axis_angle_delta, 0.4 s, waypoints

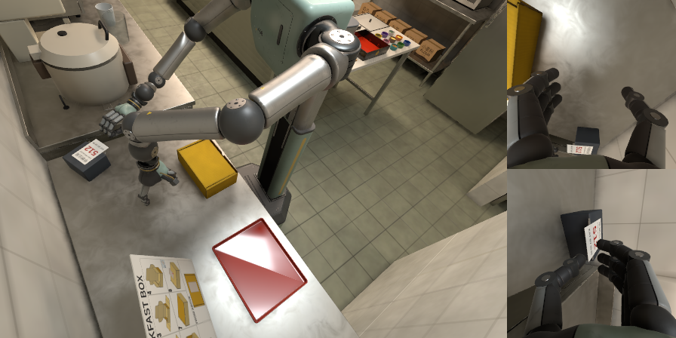R 713 -201 902, 81 48 -34, 30 17 94, 17, tips 0 -18 145, 23 17 146, 0 17 146, -23 17 146. L 607 183 964, -1 0 -100, 83 56 -1, 95, tips 0 57 145, 23 -56 147, 0 -56 147, -23 -56 147. Base. Camera 617 685 1780, -37 -45 -81, -88 45 15

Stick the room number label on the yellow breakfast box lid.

right position: 4.0 2.4 -2.4; rotation: -0.72 0.68 -0.14 0.1; gripper: 1.8; thumb: 0.0 0.0 0.0; index: 0.0 -0.1 0.0; middle: 0.0 0.0 0.0; ring: 0.0 0.0 0.0
left position: 0.0 0.0 0.0; gripper: 9.6; thumb: 0.0 0.0 0.0; index: 0.0 0.0 0.0; middle: 0.0 0.0 0.0; ring: 0.0 0.0 0.0
base: 0.0 0.0 0.0
